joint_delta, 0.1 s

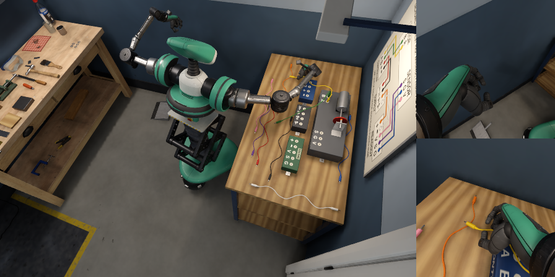R joints 102 75 -95 68 124 -57 -18, 580 -460 39, -8 38 -92, 99 15 -3, 9, tips 17 30 106, 18 64 108, 7 44 74, -10 40 66, -22 39 60. L joints 106 102 -64 115 106 -78 27, 423 393 228, 0 -34 -94, -100 -8 3, 9, tips 17 -30 106, 18 -64 108, 6 -43 74, -10 -40 66, -22 -39 60. Torso joints 182. Base. Camera -674 -742 1347, 36 36 -86, 55 -83 -11

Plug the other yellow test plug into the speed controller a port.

R533536475623333565659501t501500501i500500500m500500500r500500500l500500500 L500500500500500500500501t500500500i500500500m500500501r500500500l501500500
